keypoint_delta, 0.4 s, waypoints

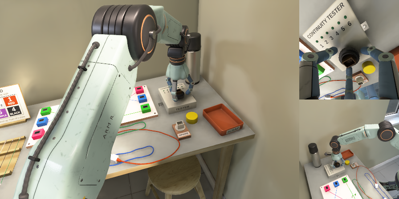R 68 490 668, 0 100 0, 61 0 -79, 64, tips 0 -40 146, 34 20 146, -34 20 146. Base. Camera 554, -7 60 79, 99 12 0

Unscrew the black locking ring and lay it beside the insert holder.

R501500501559500507437499488t500504500i496498500m503498500
